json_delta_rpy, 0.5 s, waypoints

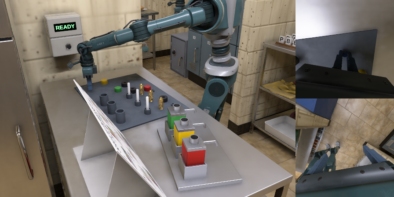R 333 -380 1087, 0 0 -100, 0 -100 0, 110. L 570 451 910, 0 0 -100, 53 -85 0, 14. Base. Camera -198 1511 1475, 35 -82 -45, -93 -38 -2

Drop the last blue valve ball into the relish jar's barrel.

{"right": {"position": {"x": -0.8, "y": 0.4, "z": 0.5}, "rotation": {"roll": 0.0, "pitch": -0.1, "yaw": 0.0}}, "left": {"position": {"x": -153.6, "y": 70.7, "z": 89.7}, "rotation": {"roll": -0.2, "pitch": 0.1, "yaw": 0.0}, "grip": 0.10}, "base": {"forward": -0.1, "left": 0.1, "turn_left": 0.0}}
